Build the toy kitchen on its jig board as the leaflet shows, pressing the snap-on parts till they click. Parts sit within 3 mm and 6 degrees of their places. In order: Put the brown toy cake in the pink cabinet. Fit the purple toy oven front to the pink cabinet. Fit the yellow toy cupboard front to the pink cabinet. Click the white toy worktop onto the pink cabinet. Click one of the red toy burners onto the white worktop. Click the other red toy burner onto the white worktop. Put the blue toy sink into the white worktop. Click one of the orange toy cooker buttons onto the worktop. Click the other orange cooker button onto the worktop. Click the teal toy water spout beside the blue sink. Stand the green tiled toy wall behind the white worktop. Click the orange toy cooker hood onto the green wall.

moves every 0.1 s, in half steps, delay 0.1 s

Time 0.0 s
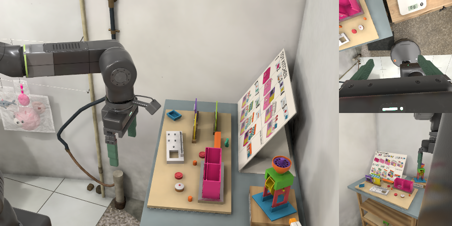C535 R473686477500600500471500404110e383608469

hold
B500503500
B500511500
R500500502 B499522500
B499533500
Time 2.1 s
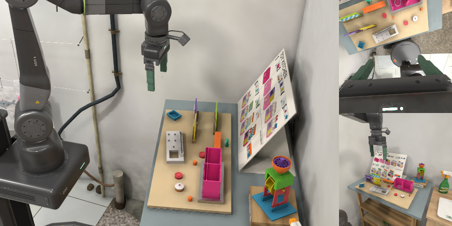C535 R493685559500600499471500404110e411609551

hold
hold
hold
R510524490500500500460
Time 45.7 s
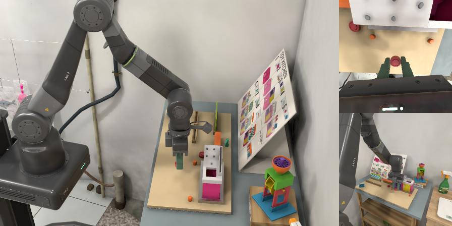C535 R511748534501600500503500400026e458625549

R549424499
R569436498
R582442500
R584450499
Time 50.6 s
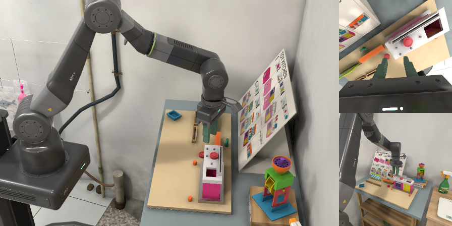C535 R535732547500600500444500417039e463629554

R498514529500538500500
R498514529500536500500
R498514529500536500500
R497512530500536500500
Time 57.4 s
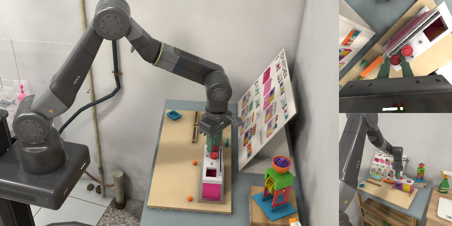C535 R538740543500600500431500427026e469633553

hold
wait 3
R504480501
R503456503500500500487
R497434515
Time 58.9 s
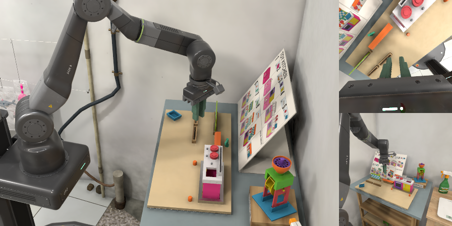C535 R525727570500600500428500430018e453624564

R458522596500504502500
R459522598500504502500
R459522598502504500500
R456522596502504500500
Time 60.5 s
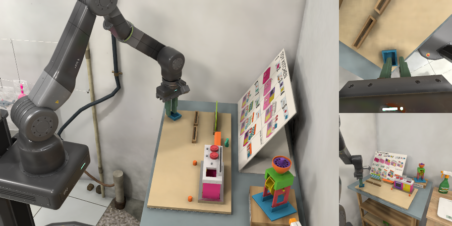C535 R504757616500600500423500436018e453632590

hold
hold
R502502500
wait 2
R502512500
R502520500
R502522500
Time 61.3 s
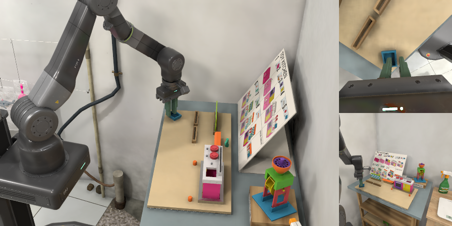C535 R504758615500600500423500436018e454632590

R502518500
R502512500
hold
hold
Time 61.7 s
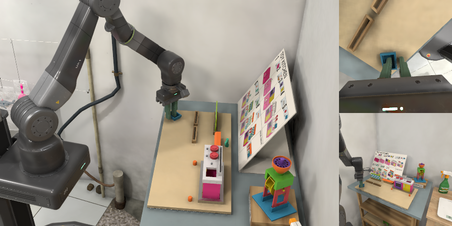C535 R504761615500600500423500436018e455634592

R504502501500500500482
hold
hold
hold
hold
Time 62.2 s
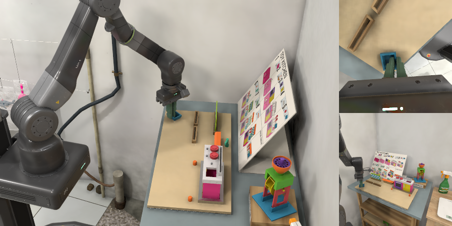C535 R504761615500600500423500436005e455634592

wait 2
R502480500
R502454500
R503426497
R506410492
R511410469500506500500
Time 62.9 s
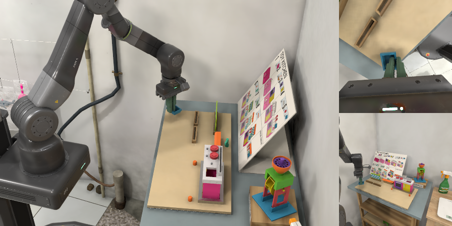C535 R504752615500600500423500436005e451629588

R518422443500514502500
R525442420500520502500
R530460405498522500500
R533470400498522500500
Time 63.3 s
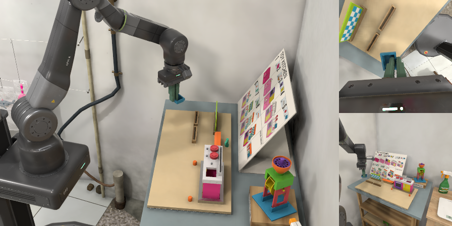C535 R507734604500600501418501443005e444622577

R532472398498524500500
R532472398498524500500
R531472401498524500500
R531472401500524500500
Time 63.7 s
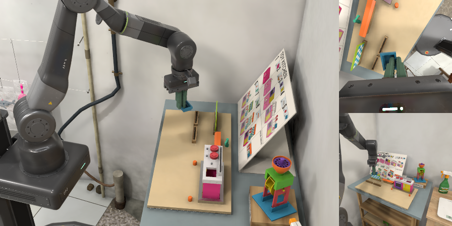C535 R513727581500600501409500458005e444619566

R531472401500524500500
R533470400498522500500
R533470400498522500500
R532472398498524500500
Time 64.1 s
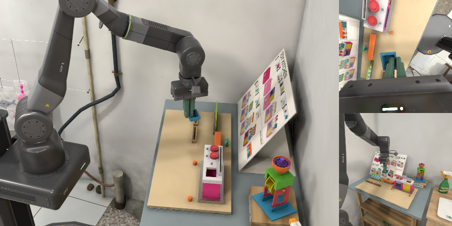C535 R519720559500600501403500475005e446619558

R532472398498524500500
R533470400498524500500
R533472400498524500500
R533484400498524500500
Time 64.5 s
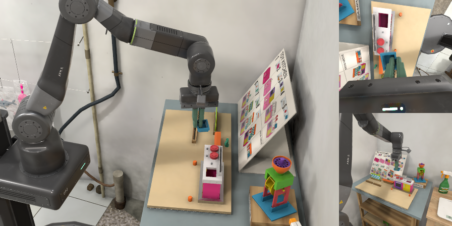C535 R525713537500600501400500493005e449620549

R532502407500522500500
R524544435500516500500
R515584466
R508598488498502500500
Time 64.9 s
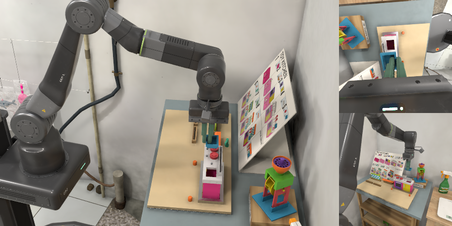C535 R530715517500600501400500509005e456624542

R505592497
R504572501
R504548501
R504524501
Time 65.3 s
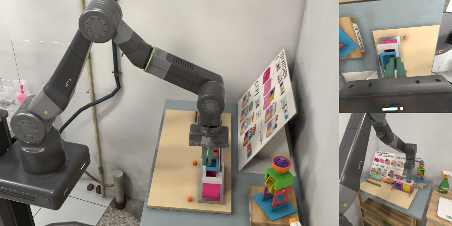C535 R531734515499600500400499510005e464629540

hold
hold
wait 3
R505502503
hold
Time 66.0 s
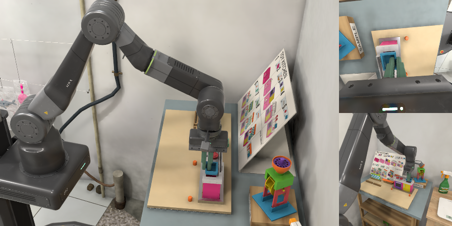C535 R531736515500600500400500510005e465630540

R505502503
hold
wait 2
R504506501
R504512501
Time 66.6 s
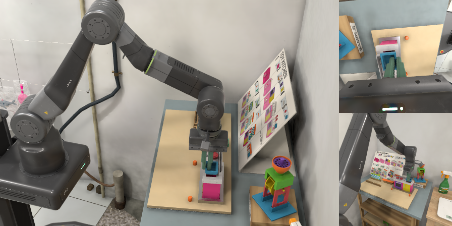C535 R531736516500600500400500510005e465630540

R504514499
R504514499
R504512501
R504512501
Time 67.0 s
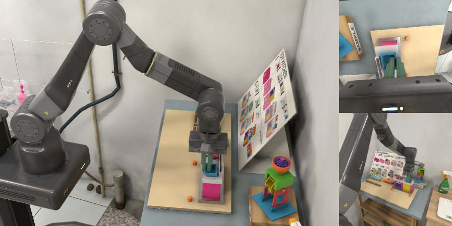C535 R531739516500600500400500510005e466631540

R506512501
hold
R504504501
hold
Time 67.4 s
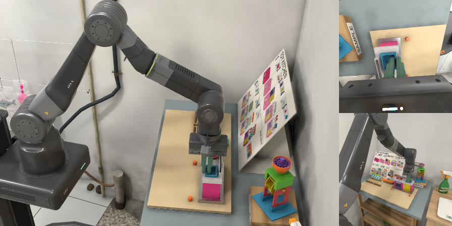C535 R531740516500600500400500510005e467632540

hold
R504504501500500500510
R504504501500500500509
hold
hold
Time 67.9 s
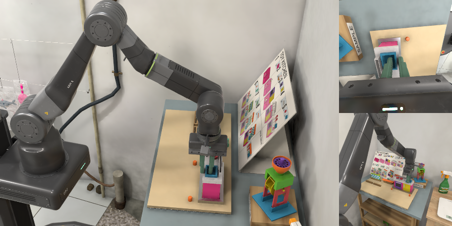C535 R531740516500600500400500510015e467632540

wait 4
R504480501
R504458501498498500512
R500458500498486498500
R497474497498474498500
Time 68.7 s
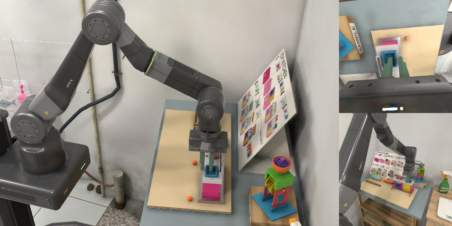C535 R531736516500600500400500509014e464630540

R496490493497466497500
R494504493495464497500
R492510494495462497500
R495510495495462497500
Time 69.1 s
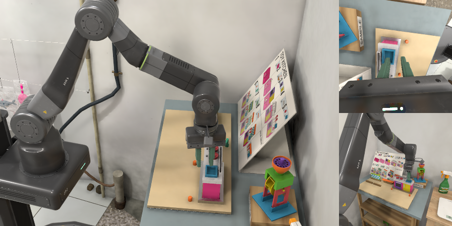C535 R529732514503600498401502486026e461627540

R495510495495462497500
R495508495495462497500
R492508494495462497500
R492510494495462497500
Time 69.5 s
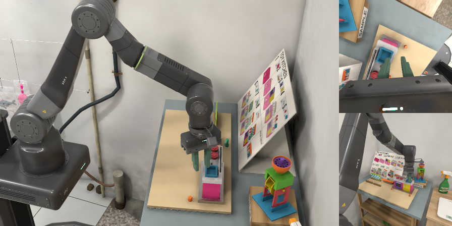C535 R526734513506600496409504458026e459626540

R495510495495462497500
R495508495495464497500
R493508495495464497500
R495510495495462497500
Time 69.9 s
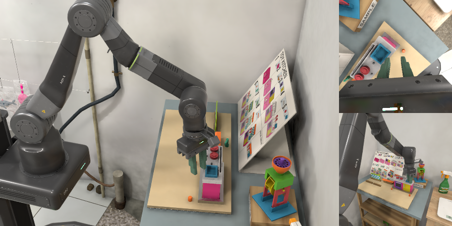C535 R524736511510599495425504434026e456625540

R494510493495462497500
R494508493495462497500
R493508495498462498500
R493510495497462497500
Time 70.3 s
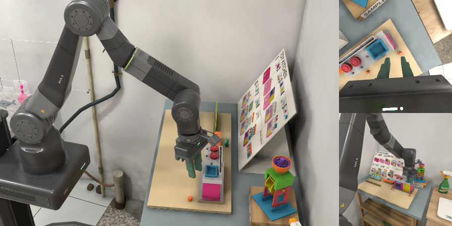C535 R522737510515599495447503415026e455623539

R493510495495462497500
R493510495495464497500
R495520495495464497500
R495536495495466497500
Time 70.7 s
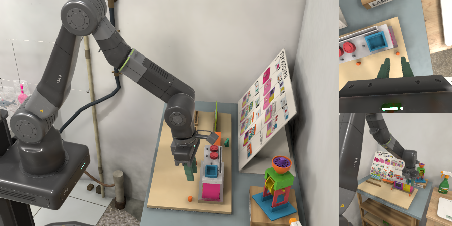C535 R519739509518598497474502404026e453623538

R500562498498480498500
R502580502
R504572501
R504548501500500500500
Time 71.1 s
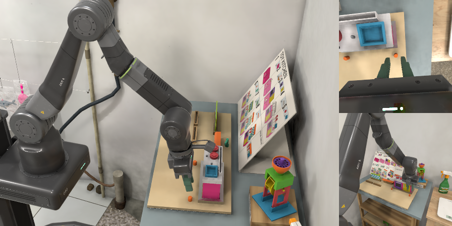C535 R518751508520598498489500401026e459627536

R502524502
hold
hold
hold
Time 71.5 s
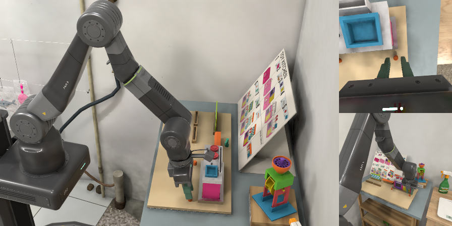C535 R518757508520598498489500401026e463630535

R504516499
R504526499
R502528502
R502522502
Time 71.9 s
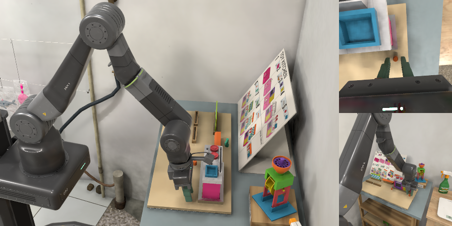C535 R518760508520598498489500401026e465631535

R504514501
hold
hold
R504502499498500500474
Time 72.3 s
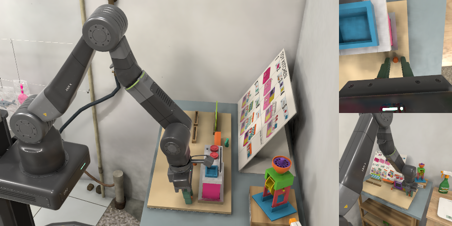C535 R518762508520598498489500401026e467632534

hold
hold
hold
hold
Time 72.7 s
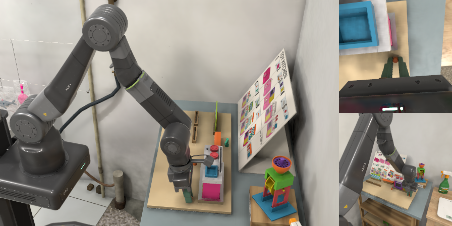C535 R518762508520598497489500401013e467632534

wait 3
R502484502
R504462501
R505438503
R506424507
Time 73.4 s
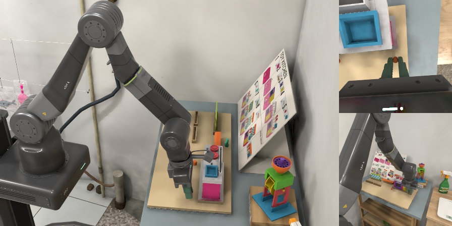C535 R518756508520598497489500401013e464630535

R511418522
R519420539
R530434559
R535448572
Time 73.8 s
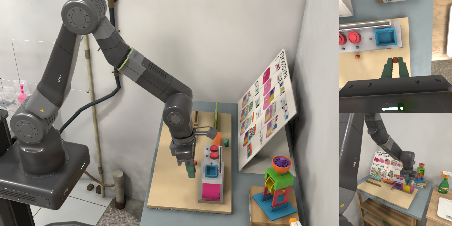C535 R521738514520598497489499401013e453623540

R539454579
R537458582
R538466584
R537480582
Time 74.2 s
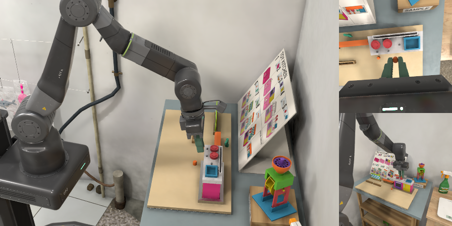C535 R528728531520598497489499401013e450620547

R530514561
R521546536
R512554516
R506540507
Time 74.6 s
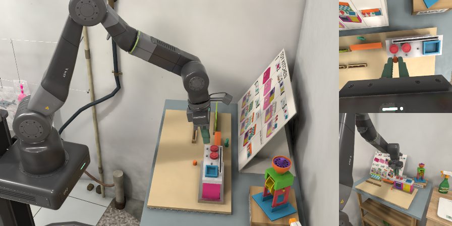C535 R533733543520598497489499401013e454623553

R502520502
hold
hold
R504506501
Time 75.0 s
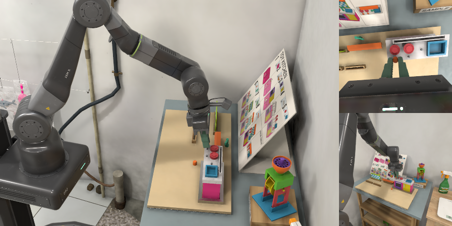C535 R533736543520598497489500401013e456624553

R504510501
R504514499
R504514499
R504512501
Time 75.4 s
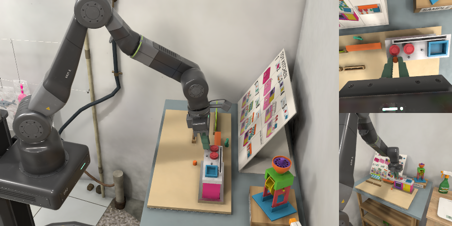C535 R533738543520598497489500401013e457625553

R504510501
R504512501
R504512501
R504514501500500502500
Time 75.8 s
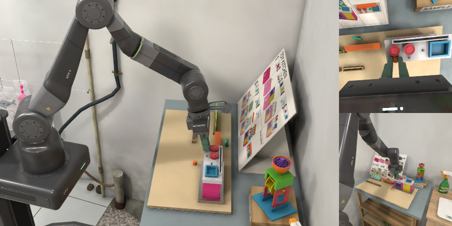C535 R533739543520598497489500401013e458625553

hold
hold
R504508501
R504504501500500500510
R504502501500500500506
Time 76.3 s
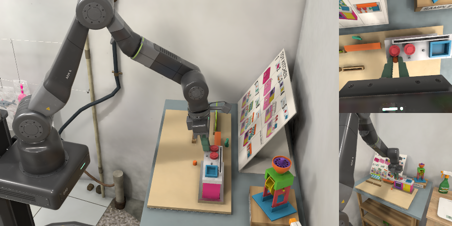C535 R533739543520598498490500401013e458625553

hold
hold
hold
hold
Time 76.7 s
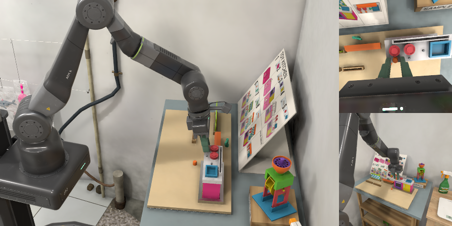C535 R533739543520598498490500401023e458625553

hold
hold
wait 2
R504482501
R504462501500500500507
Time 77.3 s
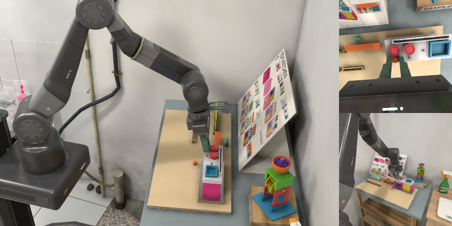C535 R533739543520598498489500401019e458625553

R499448504
R492450512
R477498524
R464554533
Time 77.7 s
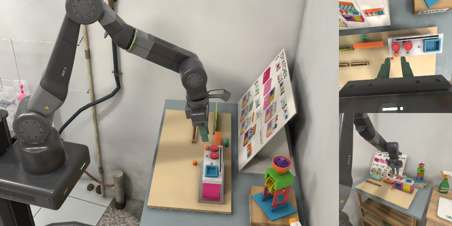C535 R531729544521598498489500401026e452621553

R468584530
R477590524
R489586513
R499576504
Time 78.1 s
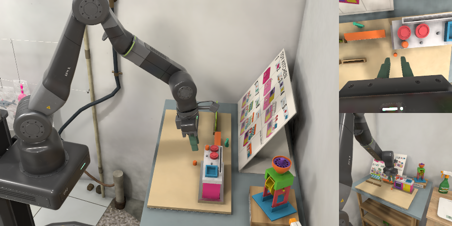C535 R524746550520598498490500401026e455623556

R504558501
R504540501
R502522502
hold
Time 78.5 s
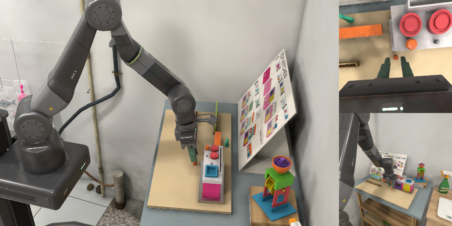C535 R524757550520598498489500401026e463629558

R504502499
hold
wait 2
R504514501
R504526501
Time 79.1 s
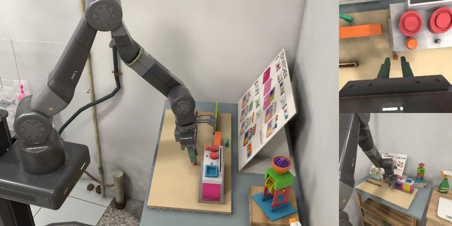C535 R523757550520598498490500401026e463629558

R504530501
R504524501
R504514501
hold
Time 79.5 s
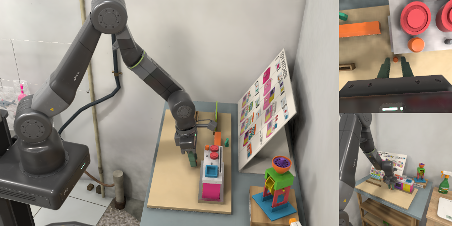C535 R524762550520598498490500401026e467632559

hold
R504502499500500502474
hold
hold
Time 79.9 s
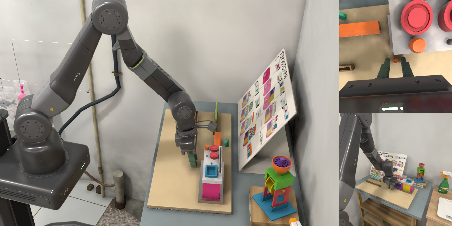C535 R524762550520598498490500401026e467632559

hold
hold
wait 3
R504480501
R504454501
